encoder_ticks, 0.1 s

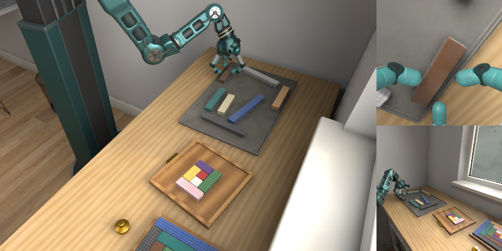R joints -37 20 102 -28 -92 -141, 459 224 789, 0 0 -100, -98 18 0, 47, tips 0 -33 136, 27 16 136, -27 16 136. Torso joints 587. Base. Camera 634 -785 1473, -23 67 -70, 95 32 0
1621,2273,3208,1724,1000,444,47,0,-33,136,27,16,136,-27,16,136,587,0,0,2048

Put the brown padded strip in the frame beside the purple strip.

1621,2260,3198,1722,1026,457,47,0,-32,136,27,16,135,-27,15,136,587,0,0,2048
